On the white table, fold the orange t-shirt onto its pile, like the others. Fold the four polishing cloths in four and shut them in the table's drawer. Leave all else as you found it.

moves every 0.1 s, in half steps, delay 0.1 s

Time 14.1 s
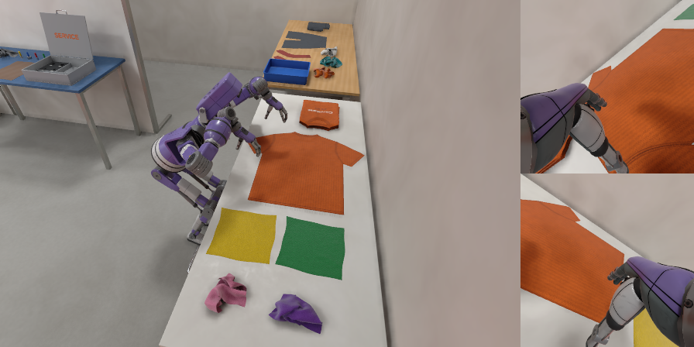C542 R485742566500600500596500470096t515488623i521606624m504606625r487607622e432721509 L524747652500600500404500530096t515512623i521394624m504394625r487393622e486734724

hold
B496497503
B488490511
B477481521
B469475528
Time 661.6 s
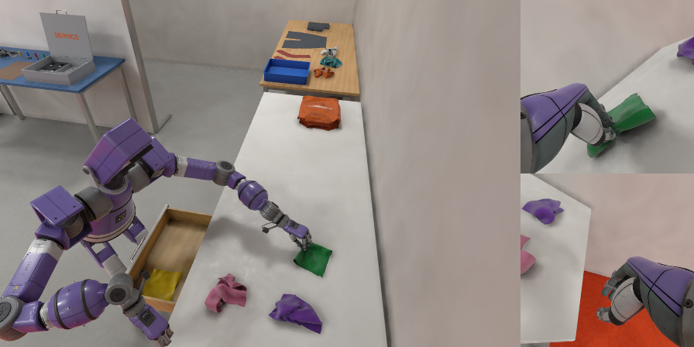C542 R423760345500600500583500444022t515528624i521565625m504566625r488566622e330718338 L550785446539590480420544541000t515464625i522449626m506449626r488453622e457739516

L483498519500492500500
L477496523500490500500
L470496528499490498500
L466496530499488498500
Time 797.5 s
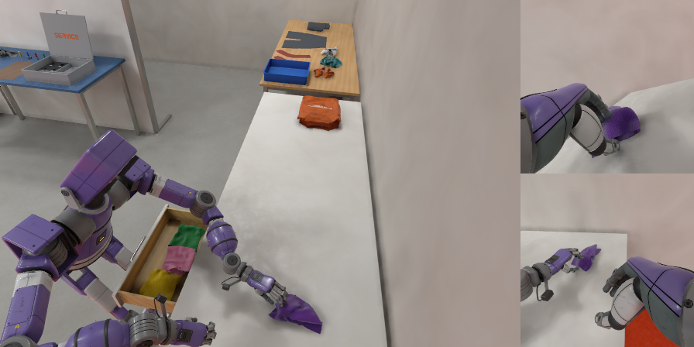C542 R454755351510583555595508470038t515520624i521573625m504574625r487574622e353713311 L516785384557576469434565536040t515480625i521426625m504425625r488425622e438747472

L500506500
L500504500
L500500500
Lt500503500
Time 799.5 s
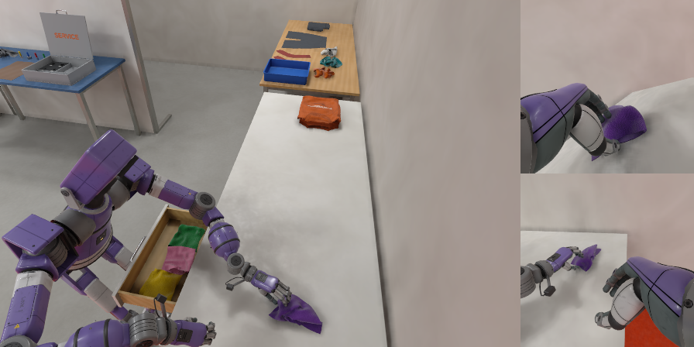C542 R454755351510583555595508470038t515520624i521573625m504574625r487574622e353713311 L521786384558575468434566536040t515481625i521426625m504425625r488425622e438747470

L511500500
L509500501
L506500500
L504500500t500501500
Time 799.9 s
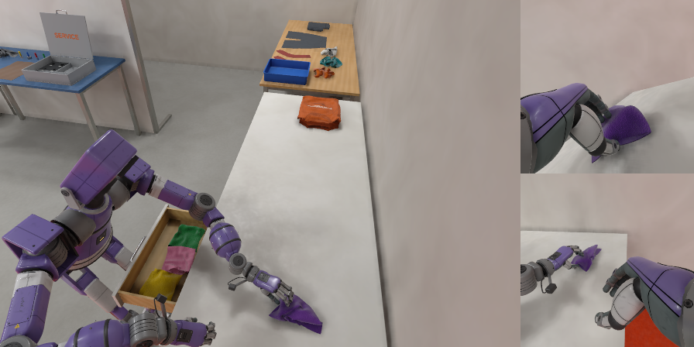C542 R454755351510583555595508470038t515520624i521573625m504574625r487574622e353713311 L523785384558575468434566536041t514481625i521426625m504425625r488425622e438746469

hold
L502500499
hold
Lt500500499
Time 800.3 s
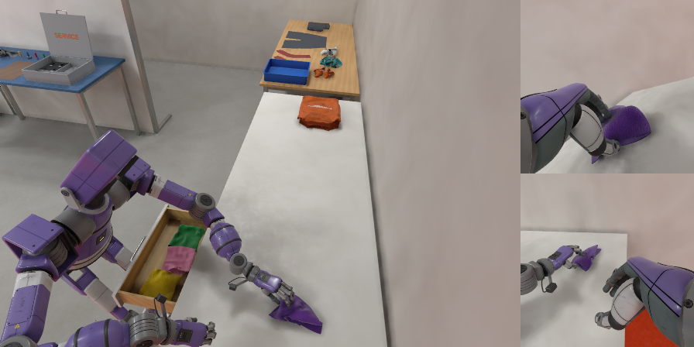C542 R454755351510583555595508470038t515520624i521573625m504574625r487574622e353713311 L523785384558575468434566536041t515482624i521426625m504425625r488425622e438746468

hold
Lt500499500
L501500502
L501500504t501497500i500501500m500501500r500505500
L503500508t501493499i500504499m500503499r500506500
L503500509t501492499i500505500
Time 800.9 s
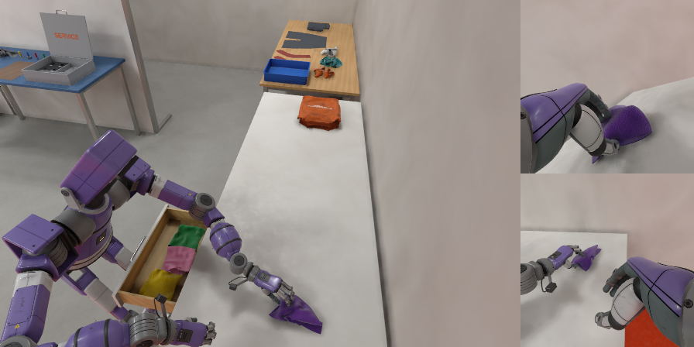C542 R454755351510583555595508470038t515520624i521573625m504574625r487574622e353713311 L523785385558575468434566536037t515479624i521427625m504426625r488429622e438746469

L505500509t500495500i500503500r500503500
L505500509t500499500m500501500r500503500
L505498509m500502500r500503500
L505498507r500503500
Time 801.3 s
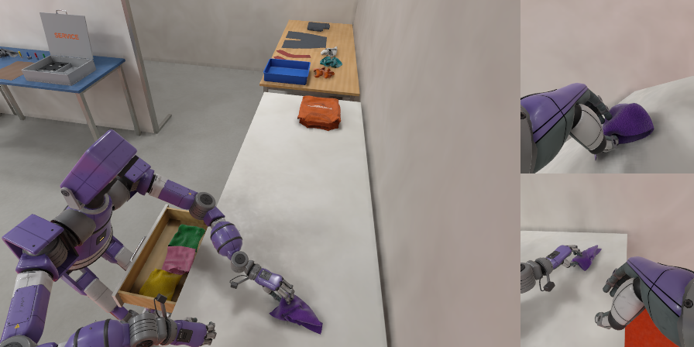C542 R454755351510583555595508470038t515520624i521573625m504574625r487574622e353713311 L524785387558575468434566536030t515474624i521430625m504429625r488433622e439746470

L507498506t500502500
L506500504
L504500505m500500501
hold
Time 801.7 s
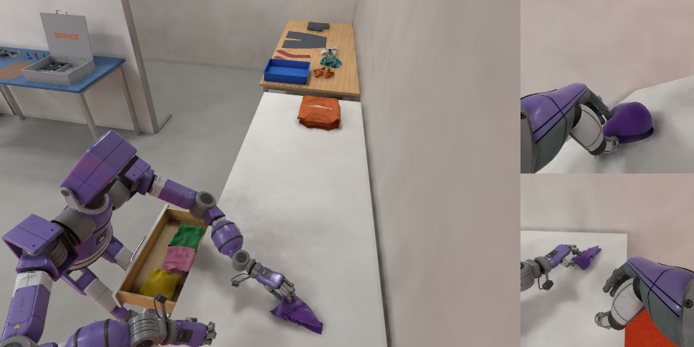C542 R454755351510583555595508470038t515520624i521573625m504574625r487574622e353713311 L525785388558575468434566536031t515476624i521430625m504430625r488435622e439746470

hold
Lt500501500
Lt500501501
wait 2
Lm500501500r500501500
Lt500499500
hold
L500502500501502502500i500501501
L499504503
L500506504t500499500i500501500m500501500r500501500
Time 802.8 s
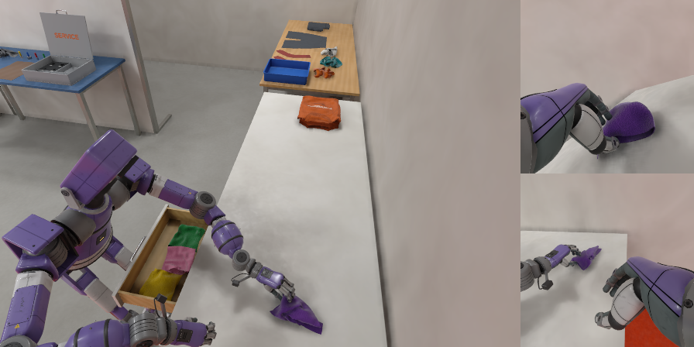C542 R454755351510583555595508470038t515520624i521573625m504574625r487574622e353713311 L525785388557576468434565537031t515477625i521430626m504431625r488436622e439746471

L500506504i500501500
L503504508t500498500r500502500
L503500509i500501500m500501500
L505500509
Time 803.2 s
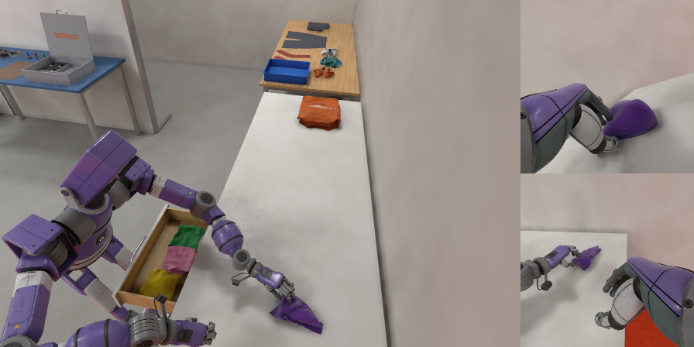C542 R454755351510583555595508470038t515520624i521573625m504574625r487574622e353713311 L525786389557576468434565537029t515475625i521431626m504432625r488437622e439746472

L507500506i500502500m500501500r500501500
L508500505t500499500m500501500
L510500503m500501500
L509500501t500501500i500498500m500498500r500492500
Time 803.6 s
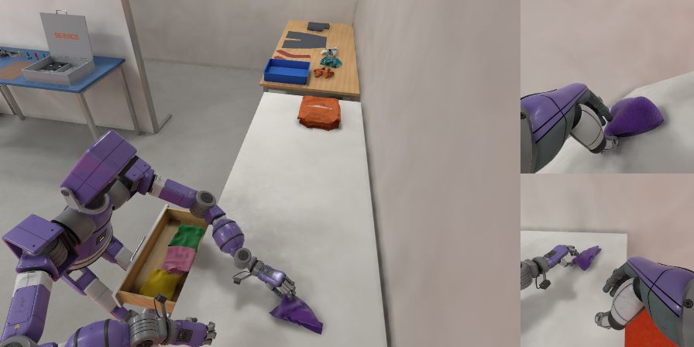C542 R454755351510583555595508470038t515520624i521573625m504574625r487574622e353713311 L527786390557576468434565537027t515475625i521433626m504433625r488438622e439746471

L509500501t500506500i500493500m500493500r500490500
L506498500r500490500
L504500499m500495500r500493500
Lt499504500
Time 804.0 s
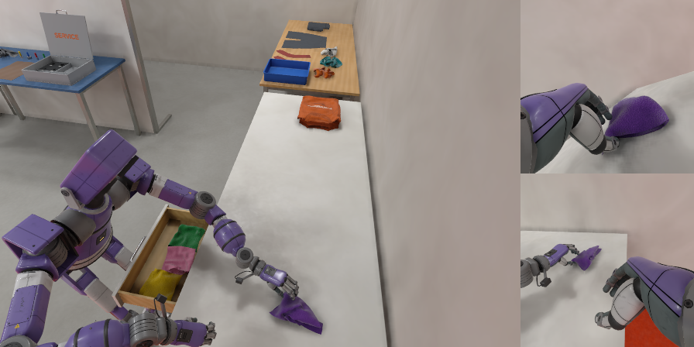C542 R454755351510583555595508470038t515520624i521573625m504574625r487574622e353713311 L529786390557576468434565537036t516478624i521427626m504427625r488428622e439746470

Lt499504500
L500502500t499505500
hold
Lt499497500i500506500m500505500r500505500
hold
L499500503i500506500m500505500r500505500
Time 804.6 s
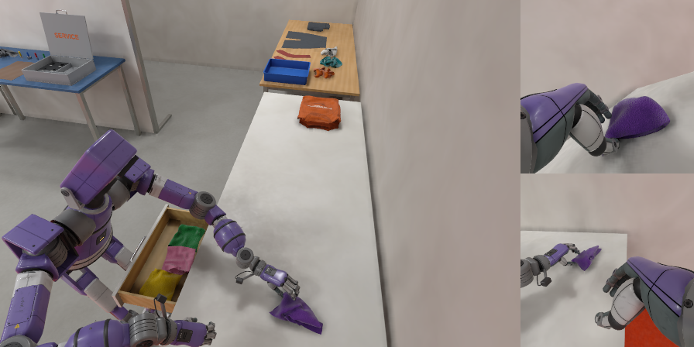C542 R454755351510583555595508470038t515520624i521573625m504574625r487574622e353713311 L529786390557576468434565537034t515478624i521429626m504428625r488427622e439746470

L499498503t500497501i500507500m500505500r500505500
L499498503t500497501i500506500m500505500r500505500
L499498503500498500500t500496500i500507500m500505500r500505500
Lt500494500i500507500m500505500r500505500
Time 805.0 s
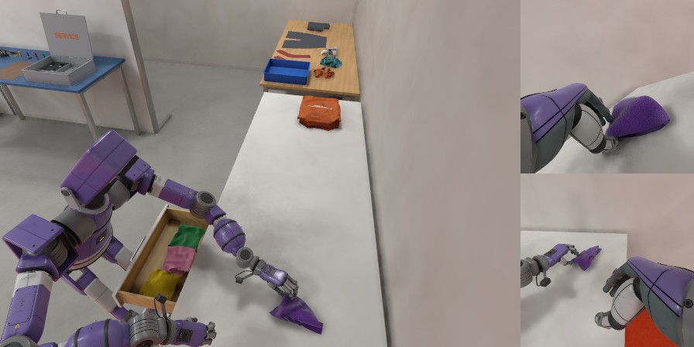C542 R454755351510583555595508470038t515520624i521573625m504574625r487574622e353713311 L528786391557576468434565537023t515474625i521437626m504434625r488434622e439746471

L501498502t500494500i500507500m500505500r500505500
L501498502t500495500i500507500m500505500r500505500
L499498503t500494500i500507500m500505500r500505500
Lt500494500i500507499m500505500r500505500
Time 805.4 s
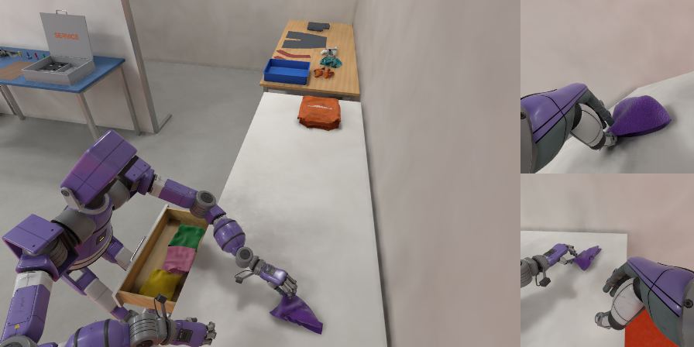C542 R454755351510583555595508470038t515520624i521573625m504574625r487574622e353713311 L528786391557576469434565536010t515468625i521445626m504440625r488440622e439746472

L499500503t500494500i500508498m500505500r500505500
L499500503t500494500m500506500r500505500
Lt500493500m500506500r500505500
L499500503t500492499m500506500r500505500
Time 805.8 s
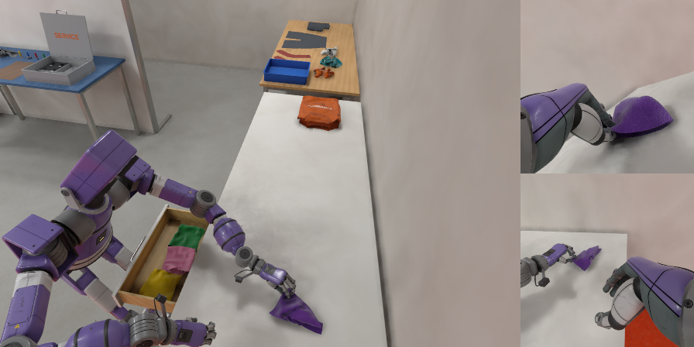C542 R454755351510583555595508470038t515520624i521573625m504574625r487574622e353713311 L528786392557576469434565536000t515463625i522450626m504447626r488446622e439746472

Lt501491499m500506500r500506500
L500500500t501488496i499506498m500503498r500505500
Lt503474489i498515494m501507495
Lt505462481i497523489m501511493
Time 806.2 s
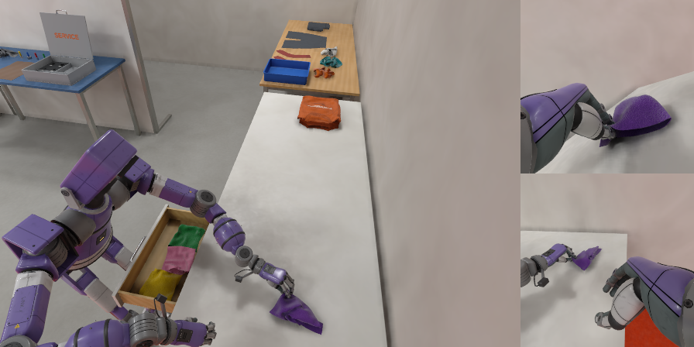C542 R454755351510583555595508470038t515520624i521573625m504574625r487574622e353713311 L528786392557576469434565536000t514461626i522449626m504449627r487452622e439746473

Lt505460478i495523488m501513493
Lt505461479i493521489
Li496523488
hold
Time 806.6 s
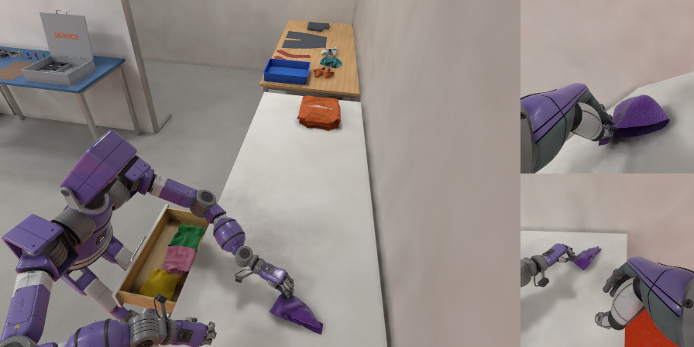C542 R454755351510583555595508470038t515520624i521573625m504574625r487574622e353713311 L528786392557576469434565536000t514458625i522450626m506448627r488453622e439746473

Li496523488
hold
L500494500
R499500498502500499500 L499484498
R499498496504502500500 L497470497e512474510
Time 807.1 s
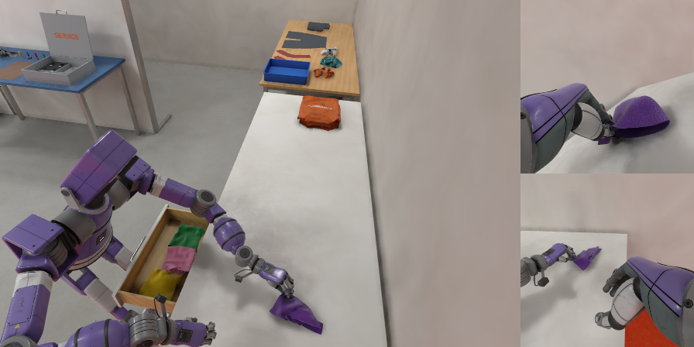C542 R454755351511583555595508470038t515520624i521573625m504574625r487574622e353713311 L528784392557576468434565536000t514458625i522450626m507448627r488453622e439745473

R495498493506502500500 L494458496501500502500
R495498493508502499500 L494446496501500504500
R495500493511502500500 L490440495
R495498491511502500500 L489432498503500503500
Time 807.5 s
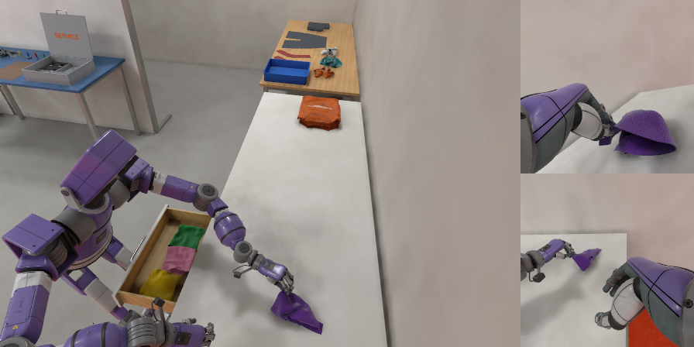C542 R453755350511579560595510469038t515520624i521573625m504574625r487574622e351714310 L526773391556577469433564537000t514457625i522450626m507448627r488453622e443737477

R495498493511502500500 L487434499504500505500
R494498496511502500500 L487432499
R494498496512502498500 L485434501501500504500e513450517
R496496495512502498500 L484434504502502506500
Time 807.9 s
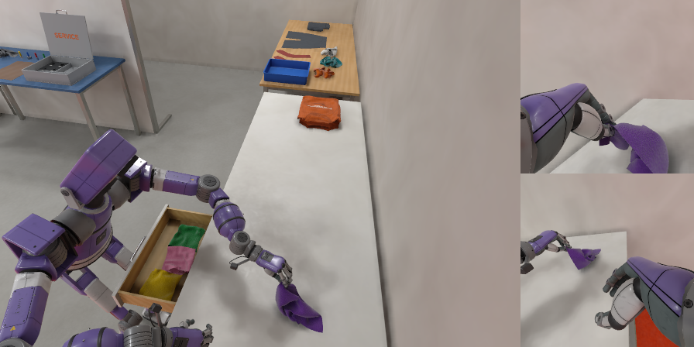C542 R452754349513574566594512469038t515520624i521573625m504574625r487574622e349715310 L523759391554579470431562538000t514457625i522450626m507448627r488453622e445727481

R496498495511502500500 L482434504504502505500
R495498498511500500500 L479436506504502505500
R495496498510500498500 L477434506503502508500
R497496497510502498500 L473436508503502508500
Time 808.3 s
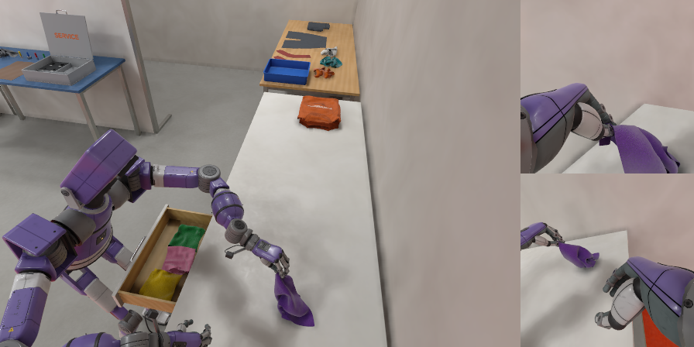C542 R451753349514568572594514469038t515520624i521573625m504574625r487574622e347717310 L519745392550582471429558540000t514457625i522450626m507448627r488453622e447718485

R495498498511502500500 L471436508504502505500e501452519
R495498498513500500500 L472438510504500505500e499452520
R495498498512500498500 L470436511504500505500
R495498498510502498500 L468438512503502508500
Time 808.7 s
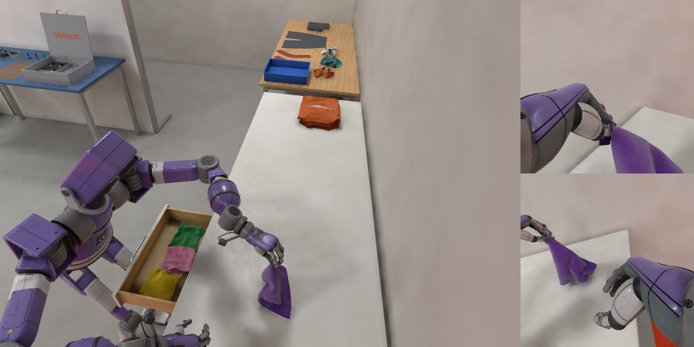C542 R450753348515562577594516470038t515520624i521573625m504574625r487574622e346719309 L512732394547584473427554542000t514457625i522450626m507447627r488453622e447708489

R495496498510502498500 L468440512502502506500
R497498499511500500500 L468442512504502505500
R497500499511500500500 L466442512505502507500
R496500501511500500500 L466444512505502507500e492458512
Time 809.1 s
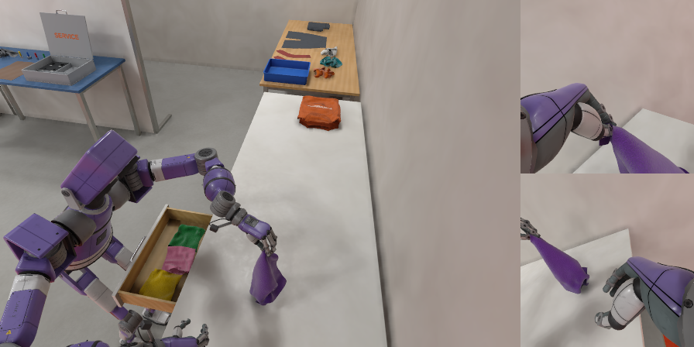C542 R450752348515555582594518470038t515520624i521573625m504574625r487574622e344720309 L505719397543587475425550544000t514457625i522450626m507447627r488453622e445701492

R497498503510502498500 L467446514505502507500
R497498503510502498500 L464444518505502507500
R495500504511500500500 L463448520505502509500
R496500506511500500500 L463448520505500507500
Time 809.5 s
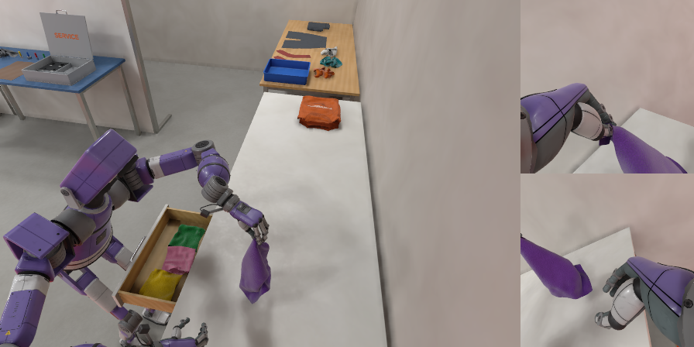C542 R449751349516549586594519471038t515520624i521573625m504574625r487574622e343721309 L497708401538590477424544547000t514457625i522450626m507447627r488453622e443694495

R498500507508502499500 L461448521505500507500
R498500507508502499500 L460450523505502507500
R496500508511500500500 L458450526503502508500e485466516
R496500508511500500500 L458452524503502508500
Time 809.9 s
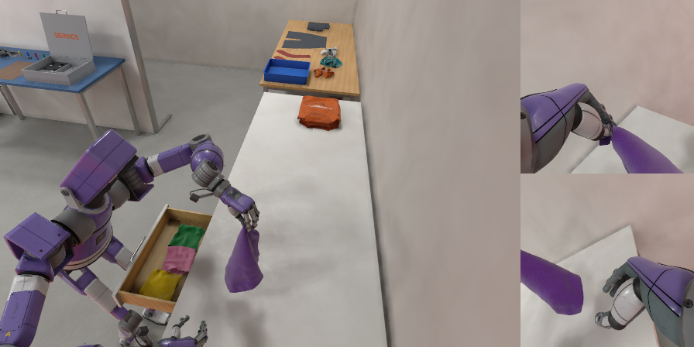C542 R448751351517543589594521472038t515520624i521573625m504574625r487574622e342722309 L488697406533592479422539549000t514457625i522450626m507447627r488453622e441687499

R498500507508500499500 L463460522505502507500
R498500507506500500500 L470468517504502505500
R500500504504500500500 L477478513504500505500
R499500503 L486486507
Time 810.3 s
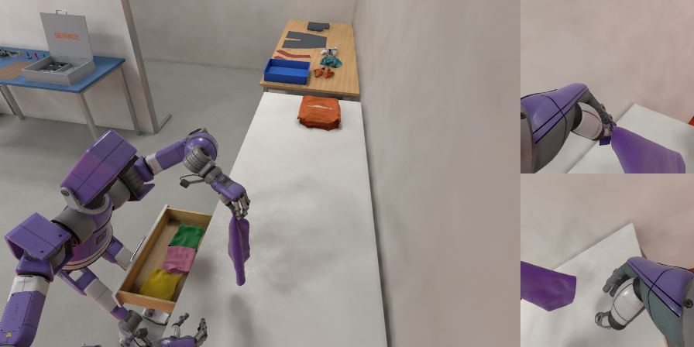C542 R448751352517538591594523473038t515520624i521573625m504574625r487574622e342724310 L481690410529594481421535551000t514457625i522450626m507447627r488453622e439683501

R500500500502500499500 L495494504
L498498501
L500500500
hold
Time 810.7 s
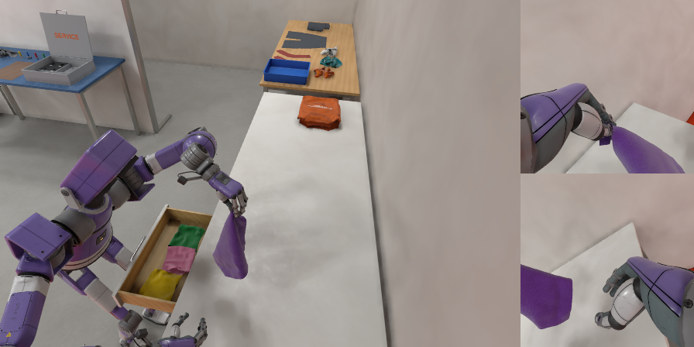C542 R448751352517537591594522473038t515520624i521573625m504574625r487574622e342724310 L480689410529594482421534551000t514457625i522450626m507447627r488453622e438683501

hold
hold
hold
hold
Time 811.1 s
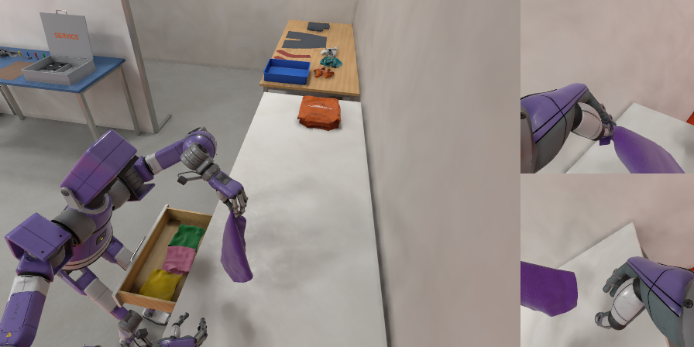C542 R448751352517537591594522473038t515520624i521573625m504574625r487574622e342724310 L481689410529594482421534551000t514457625i522450626m507447627r488453622e438683501

hold
hold
hold
hold
